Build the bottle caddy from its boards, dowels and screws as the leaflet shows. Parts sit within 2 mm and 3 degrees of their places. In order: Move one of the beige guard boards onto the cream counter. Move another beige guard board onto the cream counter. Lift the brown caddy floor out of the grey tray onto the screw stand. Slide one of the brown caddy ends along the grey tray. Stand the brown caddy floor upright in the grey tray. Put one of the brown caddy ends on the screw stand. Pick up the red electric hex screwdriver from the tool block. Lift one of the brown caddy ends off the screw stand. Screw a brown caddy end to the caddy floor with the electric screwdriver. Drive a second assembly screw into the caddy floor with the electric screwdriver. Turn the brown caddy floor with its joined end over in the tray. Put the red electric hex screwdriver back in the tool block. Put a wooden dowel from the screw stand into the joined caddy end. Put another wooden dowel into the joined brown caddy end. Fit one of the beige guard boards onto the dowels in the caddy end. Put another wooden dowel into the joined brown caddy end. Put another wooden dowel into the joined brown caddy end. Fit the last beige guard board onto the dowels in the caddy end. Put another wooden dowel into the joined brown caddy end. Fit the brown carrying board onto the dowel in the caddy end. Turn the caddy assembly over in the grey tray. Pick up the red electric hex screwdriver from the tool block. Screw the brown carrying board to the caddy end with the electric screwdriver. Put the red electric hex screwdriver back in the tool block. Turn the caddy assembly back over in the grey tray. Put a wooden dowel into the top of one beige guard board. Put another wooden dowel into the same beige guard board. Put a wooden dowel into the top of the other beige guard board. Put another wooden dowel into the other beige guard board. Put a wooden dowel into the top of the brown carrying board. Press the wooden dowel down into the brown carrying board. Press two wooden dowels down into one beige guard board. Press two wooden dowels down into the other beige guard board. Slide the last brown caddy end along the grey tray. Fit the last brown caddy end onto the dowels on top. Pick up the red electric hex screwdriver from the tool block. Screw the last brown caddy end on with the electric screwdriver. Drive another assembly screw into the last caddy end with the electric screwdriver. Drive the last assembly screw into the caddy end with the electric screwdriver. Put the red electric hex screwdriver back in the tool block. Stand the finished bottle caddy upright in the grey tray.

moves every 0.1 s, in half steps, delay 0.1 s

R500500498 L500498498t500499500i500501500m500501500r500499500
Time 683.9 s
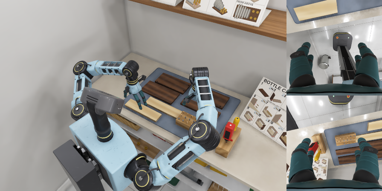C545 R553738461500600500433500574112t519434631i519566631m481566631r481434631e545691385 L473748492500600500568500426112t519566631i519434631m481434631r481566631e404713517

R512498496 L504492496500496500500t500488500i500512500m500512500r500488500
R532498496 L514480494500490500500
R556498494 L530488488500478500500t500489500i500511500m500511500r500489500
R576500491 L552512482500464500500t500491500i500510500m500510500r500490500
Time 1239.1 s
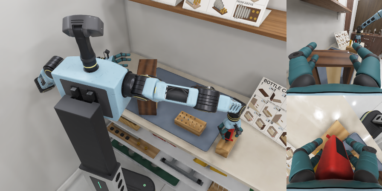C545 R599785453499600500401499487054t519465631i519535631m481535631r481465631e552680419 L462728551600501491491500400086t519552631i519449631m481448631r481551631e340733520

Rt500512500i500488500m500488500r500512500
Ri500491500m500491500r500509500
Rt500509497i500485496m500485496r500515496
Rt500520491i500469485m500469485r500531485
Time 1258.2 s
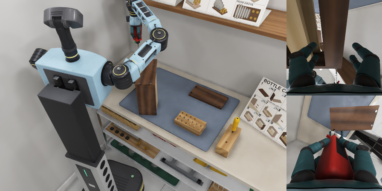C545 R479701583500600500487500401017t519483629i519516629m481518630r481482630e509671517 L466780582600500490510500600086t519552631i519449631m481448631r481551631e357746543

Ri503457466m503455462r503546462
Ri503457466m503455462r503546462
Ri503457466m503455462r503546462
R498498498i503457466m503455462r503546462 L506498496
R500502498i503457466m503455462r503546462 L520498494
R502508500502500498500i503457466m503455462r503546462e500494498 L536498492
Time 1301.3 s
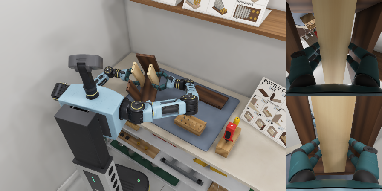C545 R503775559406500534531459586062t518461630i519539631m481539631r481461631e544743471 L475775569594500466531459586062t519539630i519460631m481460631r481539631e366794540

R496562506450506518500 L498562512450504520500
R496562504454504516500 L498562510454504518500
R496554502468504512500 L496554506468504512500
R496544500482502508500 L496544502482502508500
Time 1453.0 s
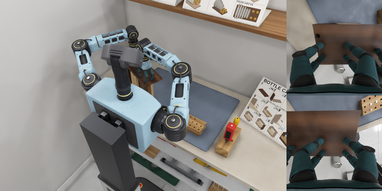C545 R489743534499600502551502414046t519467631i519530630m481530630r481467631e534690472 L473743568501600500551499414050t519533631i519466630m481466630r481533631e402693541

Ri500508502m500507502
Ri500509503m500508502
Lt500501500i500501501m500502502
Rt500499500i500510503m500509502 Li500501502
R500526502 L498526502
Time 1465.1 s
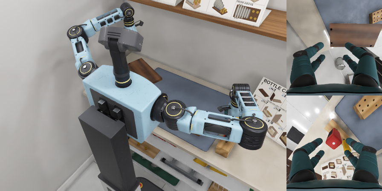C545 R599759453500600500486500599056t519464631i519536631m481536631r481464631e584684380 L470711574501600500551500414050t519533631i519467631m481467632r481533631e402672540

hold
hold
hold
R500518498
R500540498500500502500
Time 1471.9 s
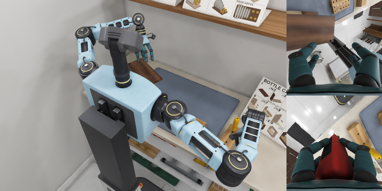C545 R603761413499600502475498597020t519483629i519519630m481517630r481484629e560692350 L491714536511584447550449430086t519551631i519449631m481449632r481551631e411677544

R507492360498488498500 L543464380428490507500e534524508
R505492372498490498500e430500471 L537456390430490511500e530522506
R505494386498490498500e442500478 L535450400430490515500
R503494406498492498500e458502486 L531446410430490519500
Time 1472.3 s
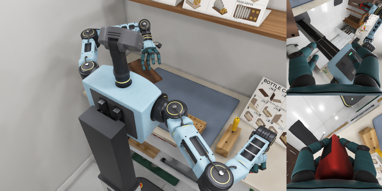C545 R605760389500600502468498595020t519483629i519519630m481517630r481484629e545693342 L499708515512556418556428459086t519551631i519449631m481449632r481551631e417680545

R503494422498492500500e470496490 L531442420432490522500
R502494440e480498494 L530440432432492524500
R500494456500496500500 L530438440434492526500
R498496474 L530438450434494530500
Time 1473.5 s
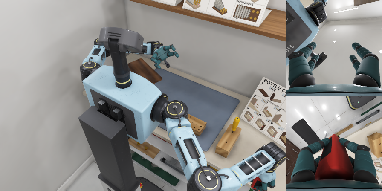C545 R606760371501600501462500593020t519483629i519519630m481517630r481484629e536693340 L518677489519459411589469534086t519551631i519449631m481449632r481551631e431695545

Ri501453462m501456466r501542468 L542474506442506540500e522536490
Ri501453462m501456466r501542468 L544480510444506542500e518534490
Ri501453462m501456466r501542468 L544486510444508542500e518538488
Ri501453462m501456466r501542468 L544494512444510542500e516536488
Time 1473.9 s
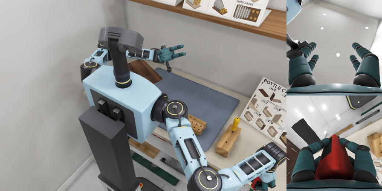C545 R606760371501600501462500593020t519483629i519519630m481517630r481484629e537693340 L526672490529437428594503535086t519551631i519449631m481449632r481551631e435701544

Ri501453462m501456466r501542468 L546500512444512542500e518536486
R496496500i501453462m501456466r501542468 L546508514444512544500e516536486
Ri501453462m501456466r501542468 L546514512444514544500e514538484
Ri501453462m501456466r501542468 L546520510446514544500e514536484
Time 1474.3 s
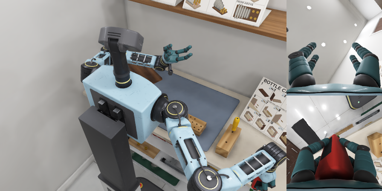C545 R606760371501600501462500593020t519483629i519519630m481517630r481484629e537693340 L535671493542426448591536522086t519551631i519449631m481449632r481551631e438707541

Ri501453462m501456466r501542468 L546526508446516542500
Ri501453462m501456466r501542468 L546532506446516542500
Ri501453462m501456466r501542468 L544538504446518542500
Ri501453462m501456466r502542468 L542544500446518542500
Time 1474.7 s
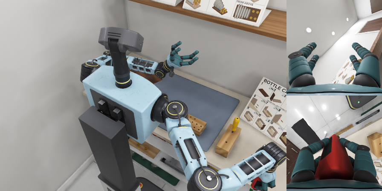C545 R606760371501600501462500593020t519483629i519519630m481517630r481484629e537693340 L544675495557425468579561499086t519551631i519449631m481449632r481551631e440713539

Ri501453462m501456466r502542468 L540548496446518542500e510536478
Ri501453462m502456466r502542468 L538552490448518542500
Ri501453462m502456466r502542468 L536556486448520542500
Ri501453462m502456466r502542468 L534560482446520540500
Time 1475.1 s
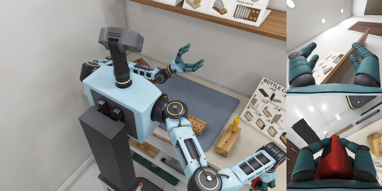C545 R606760371501600501462500593020t519483629i519519630m481517630r481484629e537693340 L551682495570431482564572473086t519551631i519449631m481449632r481551631e442719535

Ri501453462m502456466r502542468 L530564478446520540500
Ri501453462m502456466r502542468 L526566472446522540500e508534472
Ri501453461m502456465r502542468 L524568466446522540500e508528474
Ri502453461m502456465r502542468 L520568462446522540500
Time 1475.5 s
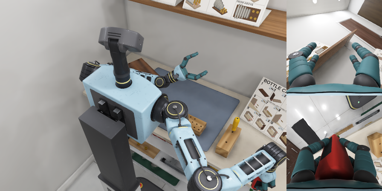C545 R606760371501600501462500593020t519483629i519519630m481517630r481484629e537693340 L559694492585448493538570440086t519551631i519449631m481449632r481551631e443726530

Ri502453461m502456465r502542468 L516564460450520538500
Ri502453462m502456466r502542468 L508544468466514526500
Ri502453462m502456466r502542468 L500522484482506514500
Ri502453461m502456465r502542468
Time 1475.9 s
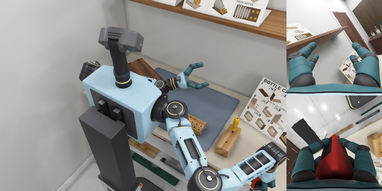C545 R606760371501600501462500593020t519483629i519519630m481517630r481484629e537693340 L563705486594465495516555418086t519551631i519449631m481449632r481551631e444730526

Ri502453461m502456465r502542468 L496500500
Ri502453461m502456465r502542468
Ri502453461m502456465r502542468
Ri502453461m502456465r502542468
Ri502453461m502456465r502542468
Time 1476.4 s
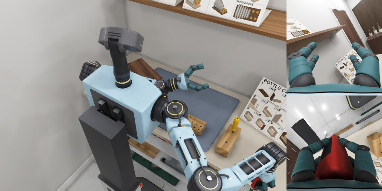C545 R606760371501600501462500593020t519483629i519519630m481517630r481484629e537693340 L563706485594468495514553416086t519551631i519449631m481449632r481551631e444730526

Ri502453461m502456465r502542468 L492496502
Ri502453461m502456465r502542468
Ri502453461m502456465r502542468
Ri502453461m502456465r502542468
Ri502453461m502456465r502542468
Ri502453461m502456465r502542468
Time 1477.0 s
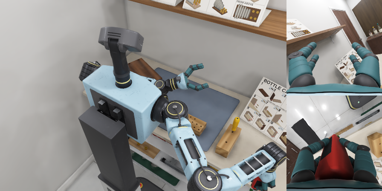C545 R606760371501600501462500593020t519483629i519519630m481517630r481484629e537693340 L562706485594467495514553417086t519551631i519449631m481449632r481551631e444730526

Ri502453461m502456465r502542468
Ri502453461m502456465r502542468 L496502498498502502500
Ri502453461m502456465r502542468 L498522482482508512500
Ri502453461m502456465r502542468 L500544464464514524500
Ri502453461m502456465r502542468 L500558448452518534500
Ri502453461m502456465r502542468 L500560440450520536500
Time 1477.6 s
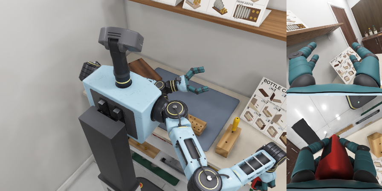C545 R606760371501600501462500593020t519483629i519519630m481517630r481484629e537693340 L563711482597475494506543410086t519551631i519449631m481449632r481551631e444731525

Ri502453461m502456465r502542468 L496558440452518534500
Ri502453461m502456465r502542468 L494552444456516532500
Ri502453461m502456465r502542468 L492542452464514526500
Ri502453460m502456465r502542468 L492534460470512522500
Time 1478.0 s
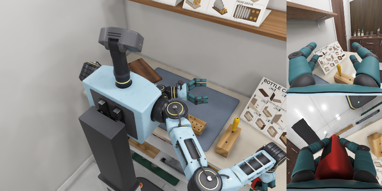C545 R606760371501600501462500593020t519483629i519519630m481517630r481484629e537693340 L563721472599492489490516402086t519551631i519449631m481449632r481551631e446732523

Ri502453460m502456465r502542468 L492526470478510516500
Ri502453460m502456465r502542468 L494518478484508512500
Ri502453461m502456465r502542468 L494510486490504508500
Ri502453461m502456465r502542468
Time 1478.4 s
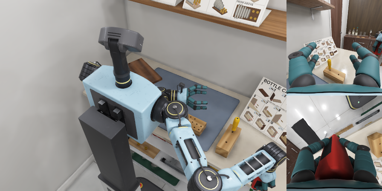C545 R606760371501600501462500593020t519483629i519519630m481517630r481484629e537693340 L563726467599500484484502401086t519551631i519449631m481449632r481551631e447733522

Ri502453460m502456465r502542468
Ri502453460m502456465r502542468
Ri502453460m502456465r502542468
Ri502453460m502456465r502542468
Ri502453460m502456465r502542468 B500502503
Ri502453460m502456465r502542468 B501507511
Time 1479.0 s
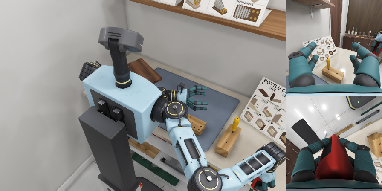C545 R606760371501600501462500593020t519483629i519519630m481517630r481484629e537693340 L562726466599501484484500401086t519551631i519449631m481449632r481551631e448733522

Ri502453460m502456465r503542468 B501515523
R492494504500500500500i502453460m502456465r503542468 B501523536
R490492508i502453460m502456465r503542468 B501530547
R490492506i502453460m502456465r503542468 B501536557
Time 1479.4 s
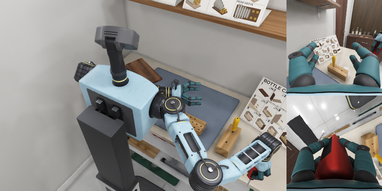C545 R605760387500600501455499589020t519483629i519519630m481517630r481484629e537693348 L554726478600501492492500400086t519551631i519449631m481449632r481551631e437733525

Ri502453460m502456465r503542468 B501541565
Ri502453460m502456465r503542468 B501545571
Ri502453460m502456465r503542468 B501548575
Rt498530484i502453461m503456465r503542469 B501550578
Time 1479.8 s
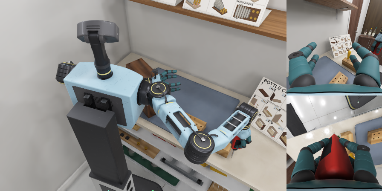C545 R595760428500600501438499579020t519483629i519519630m481517630r481484629e537693374 L527726507599501512512500401086t519551631i519449631m481449632r481551631e405733528

Ri502453461m503456465r503542469 B501550578
Ri502453460m503456465r503542468 B501548575
Ri502453460m503456465r503542468 B501545571
Ri502453460m503456465r503542468 B501541565
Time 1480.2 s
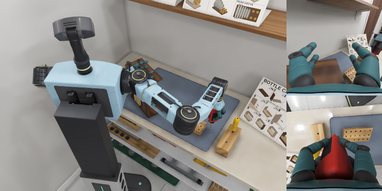C545 R574759470500600501422499563020t519482629i519519630m481517630r481484630e531693405 L490726532594501534534500406086t519551631i519449631m481449632r481551631e367733525

Ri502453460m503456465r503542468 B501536557
Ri502453460m503456465r503542468 B501530548
Ri502453460m503456465r503542468 B501524537
Ri502453460m503456465r503542468 B501516525
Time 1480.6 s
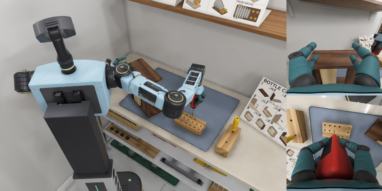C545 R555759496500600501413499549020t519482629i519519630m481517630r481484630e521693427 L461726543587501548548500413086t519551631i519449631m481449632r481551631e339733517

Ri502453460m503456465r503542468 B500508512
Ri502453460m503456465r503542468
Ri502453460m503456465r503542468
Ri502453460m503456465r503542468
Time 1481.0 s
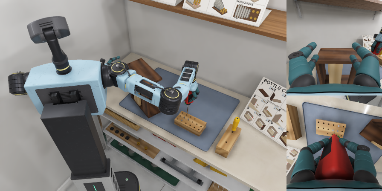C545 R550759501500600501411499546020t519482629i519519630m481517630r481484630e518693432 L455726545586501551551500414086t519551631i519449631m481449632r481551631e332733513

Ri502453460m503456465r503542469
Ri502453460m503456465r503542469
Ri502453460m503456465r503542469
Ri502453460m503456465r503542469
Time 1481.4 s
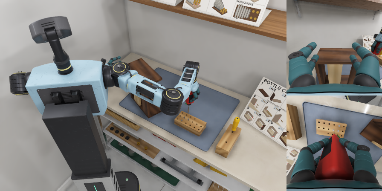C545 R550760501500600501411499546020t519482629i519519630m481517630r481484630e518693432 L455726545586501551551500414086t519551631i519449631m481449632r481551631e332733513

Ri502453460m503456465r503542469
Ri502453460m503456465r503542469
Ri502453460m503456465r503542469
Ri502453460m503456465r503542469
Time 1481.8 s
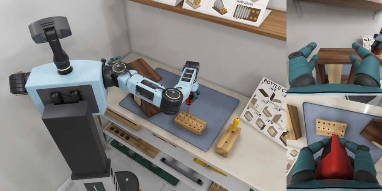C545 R551760501500600501411499546020t519482629i519519630m481517630r481484630e518693432 L456726545586501551551500414086t519551631i519449631m481449632r481551631e332733513

Ri502453460m503456465r503542469
R496500498i502453460m503456465r503542469 L494500504498498498500
R500518498i502453460m503456465r503542469 L490504524494492496500
R504534498i502453460m503456465r503542469 L486510548488486492500
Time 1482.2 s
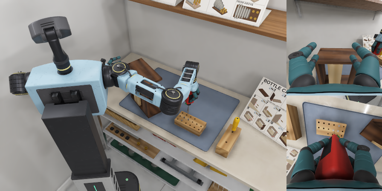C545 R550760501500600501411499546020t519482629i519519630m481517630r481484630e518693432 L455726546586501552552499414086t519551631i519449631m481449632r481551631e332733513

R504542496i502453460m503456465r503542469 L481514574482478488500
R502540498i502453460m503456465r503542469 L475520592478472484500
R498532498i502453460m503456465r503542469 L467526606474466480500
R496522498i503453460m503456465r503542469e500510502 L459536614472464478500
